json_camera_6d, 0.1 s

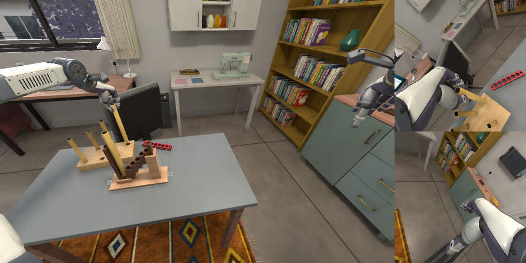R 496 -47 450, 0 79 62, 69 -45 57, 96, tips 15 -12 123, 21 106 124, 4 106 125, -13 107 122, -28 104 102. L -389 -111 675, 0 78 62, -15 61 -77, 13, tips 15 -32 124, 24 -60 125, 6 -61 126, -10 -41 57, -21 -40 52. Base. Camera 1360, 0 -79 -62
{"right": {"position": [0.496, -0.047, 0.450], "rotation": [-0.723, -0.424, 0.545, 0.691, -0.445, 0.570], "gripper": 0.096, "thumb": [0.015, -0.012, 0.123], "index": [0.021, 0.106, 0.124], "middle": [0.004, 0.106, 0.125], "ring": [-0.013, 0.107, 0.122], "little": [-0.028, 0.104, 0.102]}, "left": {"position": [-0.389, -0.111, 0.675], "rotation": [0.988, 0.097, -0.121, -0.155, 0.615, -0.774], "gripper": 0.013, "thumb": [0.015, -0.032, 0.124], "index": [0.024, -0.060, 0.125], "middle": [0.006, -0.061, 0.126], "ring": [-0.010, -0.041, 0.057], "little": [-0.021, -0.040, 0.052]}, "base": [0.000, 0.000, 0.000]}

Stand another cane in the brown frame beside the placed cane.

{"right": {"position": [0.496, -0.047, 0.449], "rotation": [-0.723, -0.425, 0.545, 0.691, -0.446, 0.570], "gripper": 0.096, "thumb": [0.015, -0.012, 0.123], "index": [0.021, 0.106, 0.124], "middle": [0.004, 0.106, 0.125], "ring": [-0.013, 0.107, 0.122], "little": [-0.028, 0.104, 0.102]}, "left": {"position": [-0.368, -0.109, 0.628], "rotation": [0.988, 0.096, -0.121, -0.155, 0.613, -0.775], "gripper": 0.000, "thumb": [0.016, -0.045, 0.121], "index": [0.023, -0.054, 0.123], "middle": [0.006, -0.053, 0.123], "ring": [-0.010, -0.041, 0.057], "little": [-0.021, -0.041, 0.052]}, "base": [0.000, 0.000, 0.000]}
